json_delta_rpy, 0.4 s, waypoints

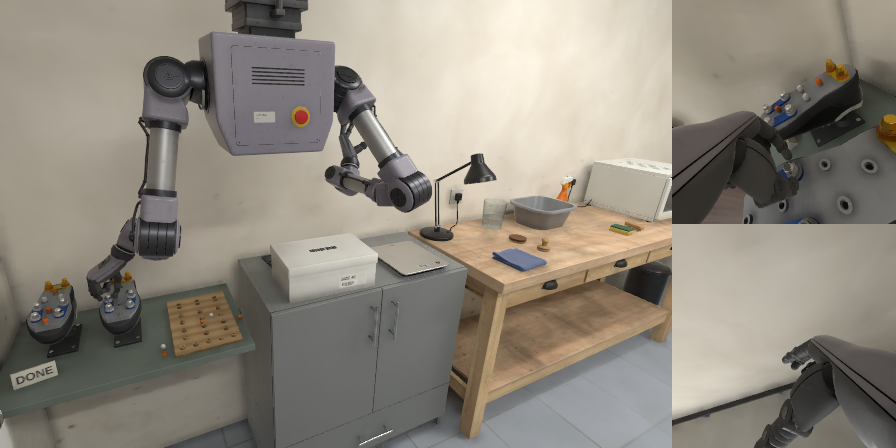R 237 -423 664, 2 -73 68, 82 40 41, 96, tips 15 -12 123, 26 105 124, 5 106 125, -16 106 122, -40 102 103. L 241 443 188, 1 -1 -100, 13 -99 1, 12, tips 15 -27 124, 22 -66 125, 5 -43 74, -11 -40 66, -27 -37 59. Base. Camera -971 302 813, 83 -43 -34, -45 -89 3

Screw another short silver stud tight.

{"right": {"position": {"x": 0.1, "y": 0.1, "z": 0.0}, "rotation": {"roll": 0.7, "pitch": 0.2, "yaw": -0.4}}, "left": {"position": {"x": 1.6, "y": -2.7, "z": 1.3}, "rotation": {"roll": 0.7, "pitch": 0.7, "yaw": 49.7}, "thumb": {"thumb_x": -0.9, "thumb_y": 1.0, "thumb_z": -0.3}, "index": {"index_x": 0.5, "index_y": -0.3, "index_z": -0.2}, "middle": {"middle_x": 0.0, "middle_y": 0.0, "middle_z": 0.1}, "ring": {"ring_x": -0.2, "ring_y": -0.4, "ring_z": -0.5}, "little": {"little_x": -0.3, "little_y": 0.1, "little_z": 0.1}}, "base": {"forward": -0.1, "left": -0.4, "turn_left": 0.0}}
